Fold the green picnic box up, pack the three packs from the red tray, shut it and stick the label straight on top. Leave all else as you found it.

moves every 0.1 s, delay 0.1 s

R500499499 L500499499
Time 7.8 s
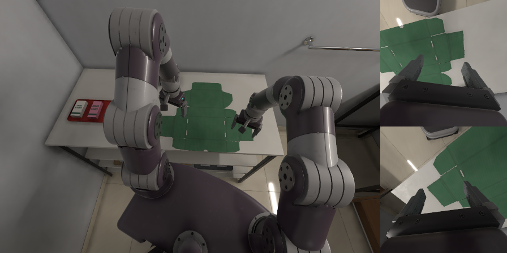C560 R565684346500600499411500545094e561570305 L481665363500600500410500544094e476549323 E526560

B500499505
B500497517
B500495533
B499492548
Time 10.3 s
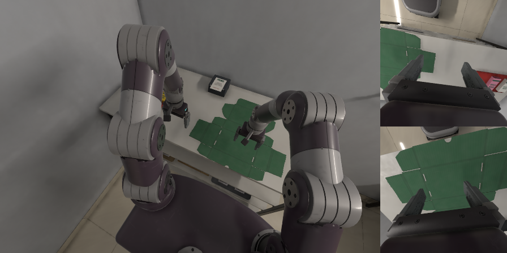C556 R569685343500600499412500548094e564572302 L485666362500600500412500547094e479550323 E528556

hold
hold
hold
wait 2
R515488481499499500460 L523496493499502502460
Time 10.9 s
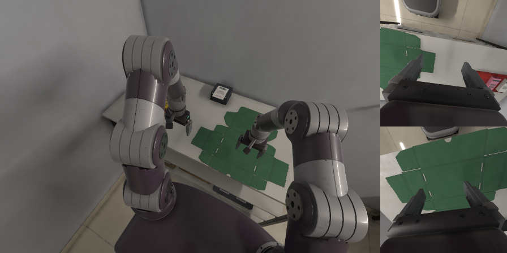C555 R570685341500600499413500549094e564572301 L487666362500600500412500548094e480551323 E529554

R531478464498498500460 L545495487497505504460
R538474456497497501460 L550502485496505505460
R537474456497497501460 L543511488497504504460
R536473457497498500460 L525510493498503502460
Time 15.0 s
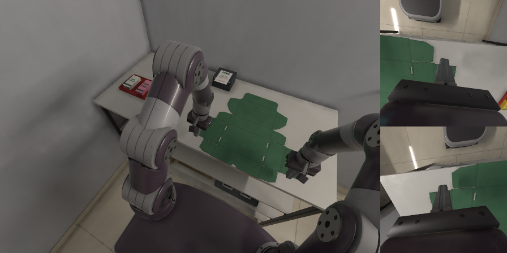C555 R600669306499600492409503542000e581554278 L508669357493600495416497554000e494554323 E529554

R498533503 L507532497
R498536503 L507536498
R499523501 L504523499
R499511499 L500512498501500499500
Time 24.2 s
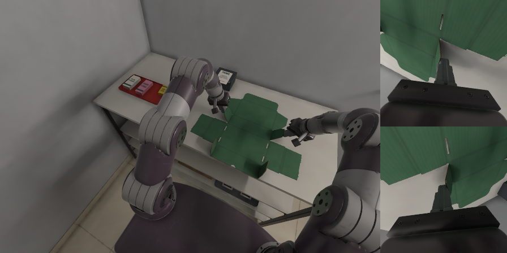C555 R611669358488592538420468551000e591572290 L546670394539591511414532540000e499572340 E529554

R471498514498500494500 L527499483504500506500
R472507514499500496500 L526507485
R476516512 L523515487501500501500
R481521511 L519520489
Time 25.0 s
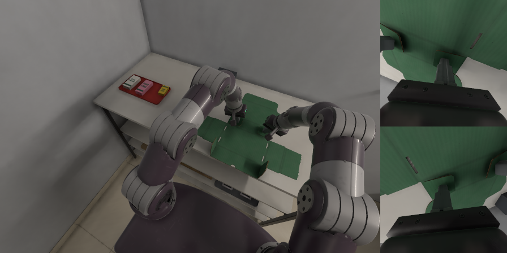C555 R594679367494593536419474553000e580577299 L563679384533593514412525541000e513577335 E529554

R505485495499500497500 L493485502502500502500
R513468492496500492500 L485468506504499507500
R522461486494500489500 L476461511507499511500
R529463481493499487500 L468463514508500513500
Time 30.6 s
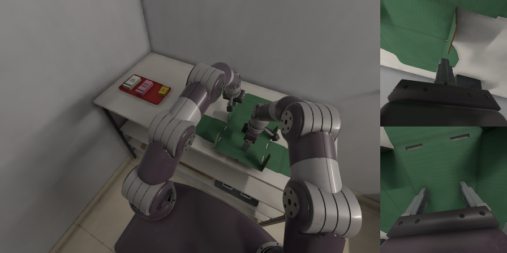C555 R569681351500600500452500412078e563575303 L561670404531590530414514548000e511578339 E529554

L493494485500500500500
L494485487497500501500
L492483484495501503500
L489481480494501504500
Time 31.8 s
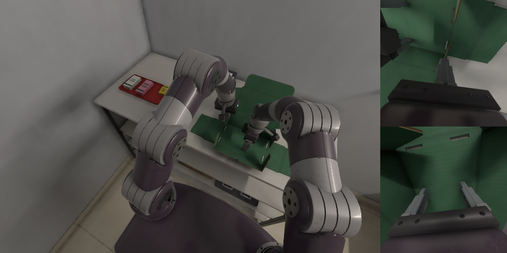C554 R570681352500600500452500412078e564575303 L546664377522597511414514548000e504561328 E529554

L498508496
hold
hold
R500509499
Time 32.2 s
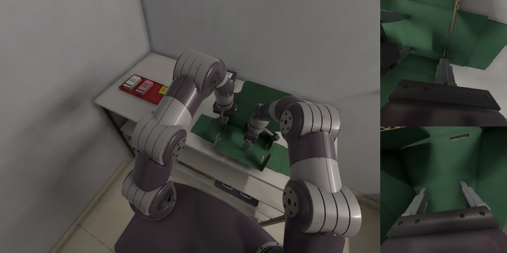C554 R570681352500600500452500412078e564575304 L544666374520598508414514549000e504561328 E529554

R500506499
R500503499
R500497499
R500477498503501499500 L501506500
R499455498503501498489
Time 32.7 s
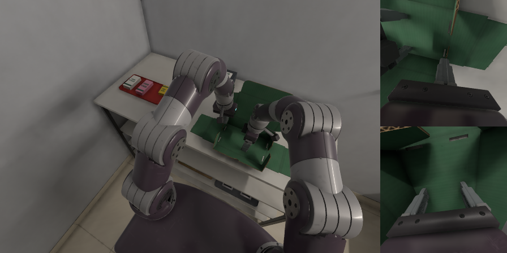C555 R569680351501600501452501412078e563574303 L544665374520598507414514549000e504561327 E529554

R500445496503500498500
R503448490503500499500
R510463475502501499500
R518480459501501499500
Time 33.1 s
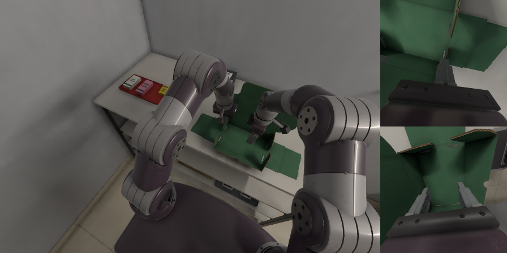C555 R570658348503600506452507412067e562560292 L544666373520598507414514549000e504561327 E529554

R523490451502501499500
R523495451502501499500
R520508460501500498500
R517519473501500498500e510498497 Le501504502
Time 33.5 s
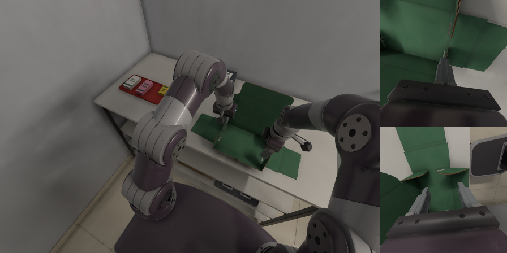C555 R579655328504599510452511413067e565549278 L544666374520598507414514549000e504561328 E529554

R515517494
R514509514
R513504521499500500500
R513504522498500501500
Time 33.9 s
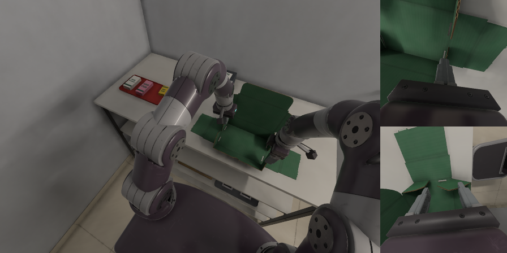C555 R585661328505599510452511413067e569551280 L544667374520598507414514549000e504562327 E529554

R512508520498501501500
R510511517497501501500
R507514513496500502500
R505515510496500502500
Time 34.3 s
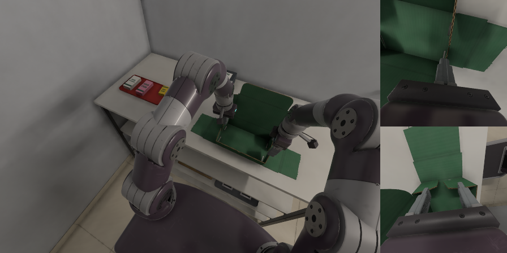C555 R590663336502600504451505413067e573556286 L544667374520598507414514549000e504562328 E529554

R503515505497500502500
R501513501
R500511498
R499510496500501499500
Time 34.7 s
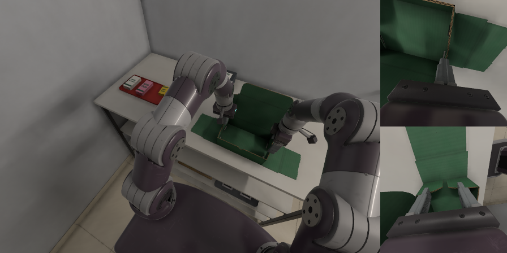C555 R592665339499600500452500412066e575561291 L544667373520598507414514549000e504562327 E529554

hold
hold
L501500500
L500496500
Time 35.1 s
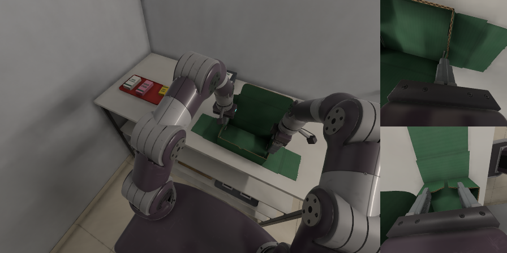C555 R592665339500600500451500413066e575562291 L544667374520598507414514549000e504562327 E529554

L497490500
L491484501500500501500
L474486509499501504500
L458492518497502507500
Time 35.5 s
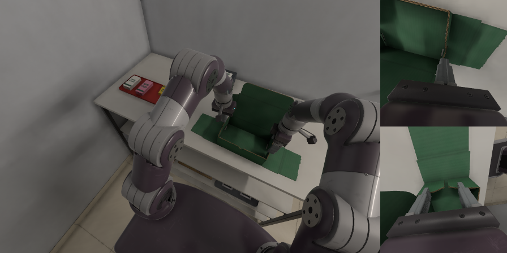C555 R592665339500600501451501413067e575561291 L540662374519598507414513549000e502560326 E529554

L451503521496503509500
L450514519497503511500
L451521516497503511500
L453525514497503510500
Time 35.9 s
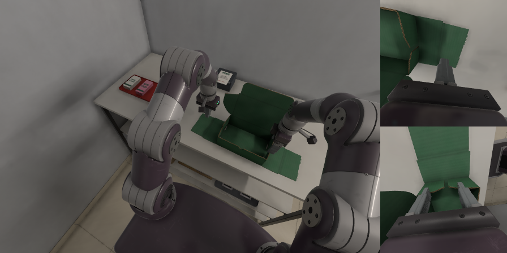C555 R592665339500600501451501413067e575561290 L520665382506600501415504552000e496561332 E529554

L461533511498503509500
L472538509499502506500
L485530505499501504500
L495517501500500502500
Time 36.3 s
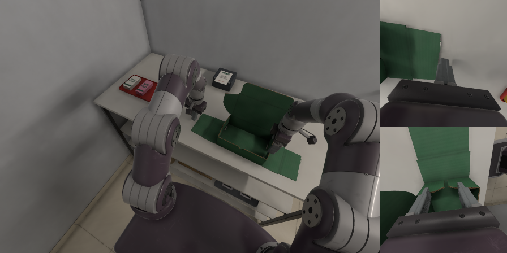C555 R592665339500600501451501413067e575561290 L505680387496600497416498555000e492571341 E529554

L500508499
L502506498
L505503497
L507501496
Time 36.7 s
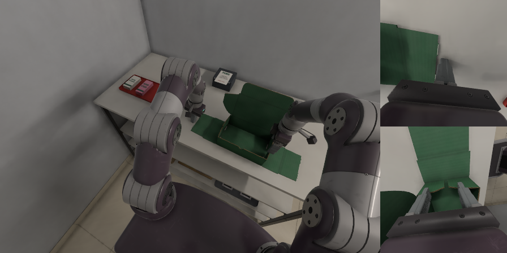C555 R592665339500600501451501413067e575561290 L505683387495600497416497555000e493575343 E529554

L507500495
L507500495
hold
hold
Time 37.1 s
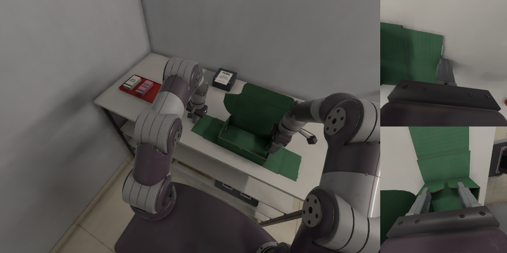C555 R592665339501600501451501413067e575561290 L507683386494600498416496555000e495574342 E529554

hold
L503495498
L503491498501500499500
L503489497508501495500
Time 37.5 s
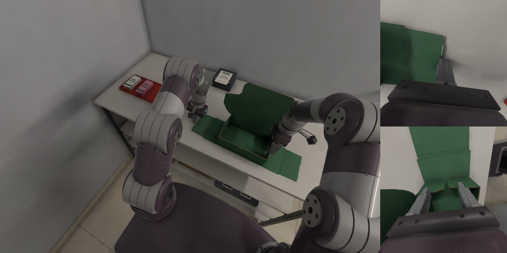C555 R592665339501600501451501413067e575561290 L507682386494600498416496554000e495574342 E529554

L504490497514501489500
L506491495513497483500
R499509496499500501500 L507490496507493479500
L511482501497492477500
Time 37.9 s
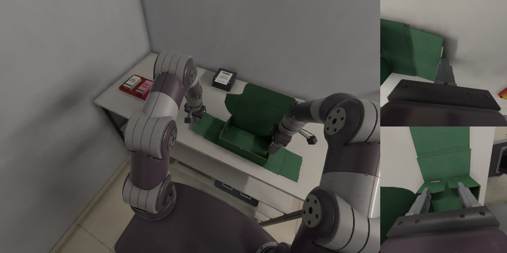C555 R592665339501600501451501413067e575561291 L509678385512598515414503551000e491566336 E529554

L517473504488495478500
L522469500485499481500
L523470492485501485512
L524473486488502489500
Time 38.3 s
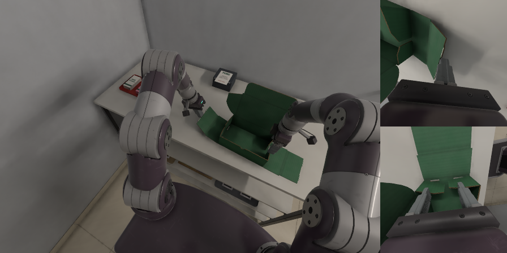C555 R592665339501600501451501413067e576561291 L515667385540592501417536543000e484565336 E529554

L526477484490503493530
L528481482494505495500
L530486481496507496520
L531493480496506498500
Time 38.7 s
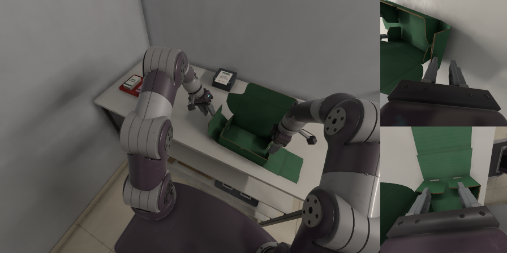C555 R592665339500600501451501413067e575561291 L526658378548587487424549543044e485562335 E529554

L529500481496504499516
L526506483496503500500
L523510485497502500500
L521511485
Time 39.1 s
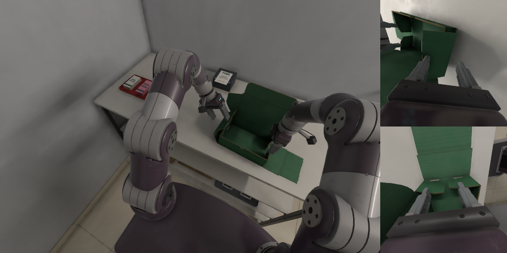C555 R592665339500600501451501413067e575561291 L538658371548585479427552544065e491563334 E529554

L520510485500500500490
L515510488500500500500
L509510493500500501486
L504512498504500507500
